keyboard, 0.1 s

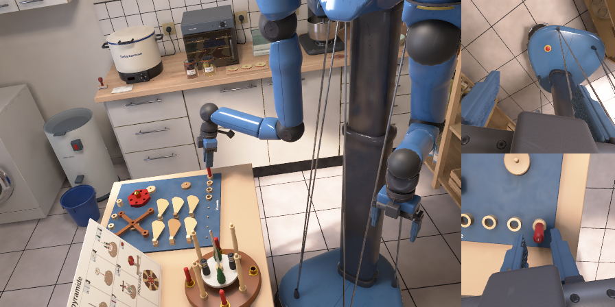R -221 914 1267, -19 98 -5, -26 0 97, 32. L 339 833 746, 0 100 0, -76 0 65, 94. Base. Camera 1008, -8 57 82, 99 14 0

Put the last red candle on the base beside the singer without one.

R> a1 f6
